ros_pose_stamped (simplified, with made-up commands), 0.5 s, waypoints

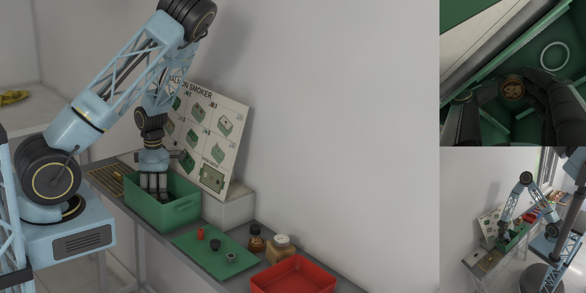R 465 261 37, 3 -4 -100, -56 -83 2, 41, tips 0 -32 175, 30 20 175, 0 32 178, -30 32 179. Camera -201 -1145 929, 49 76 -42, 85 -53 3
pose: {position: {x: 0.4650, y: 0.2608, z: 0.0368}, orientation: {x: 0.956, y: -0.293, z: 0.021, w: 0.016}}
gripper: {position: 0.0408}
thumb: {thumb_x: 0.0000, thumb_y: -0.0318, thumb_z: 0.1752}
index: {index_x: 0.0303, index_y: 0.0201, index_z: 0.1752}
middle: {middle_x: 0.0000, middle_y: 0.0323, middle_z: 0.1780}
ring: {ring_x: -0.0303, ring_y: 0.0324, ring_z: 0.1786}

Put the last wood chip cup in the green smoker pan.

pose: {position: {x: 0.4668, y: 0.2457, z: 0.1128}, orientation: {x: 0.950, y: -0.311, z: 0.037, w: -0.003}}
gripper: {position: 0.0476}
thumb: {thumb_x: 0.0000, thumb_y: -0.0365, thumb_z: 0.1762}
index: {index_x: 0.0303, index_y: 0.0342, index_z: 0.1778}
middle: {middle_x: 0.0000, middle_y: 0.0342, middle_z: 0.1781}
ring: {ring_x: -0.0303, ring_y: 0.0348, ring_z: 0.1779}
